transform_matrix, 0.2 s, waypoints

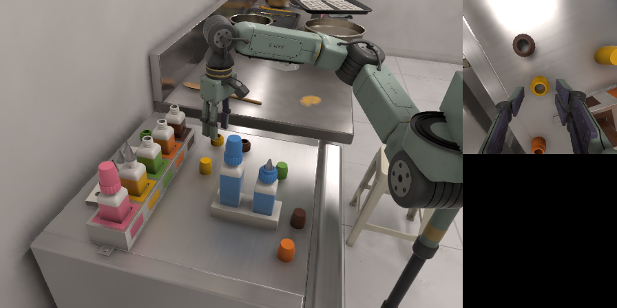R 691 -182 51, 0 0 -100, 37 93 0, 50. Base. Camera 466 581 538, 19 -79 -58, -96 -26 5
matrix: -0.930 0.366 0.001 0.691 0.366 0.930 0.003 -0.182 0.000 0.003 -1.000 0.051; gripper: 0.050
base: 0.000 0.000 0.000

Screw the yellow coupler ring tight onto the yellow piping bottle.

matrix: -0.927 0.374 0.000 0.691 0.374 0.927 0.004 -0.182 0.002 0.004 -1.000 0.033
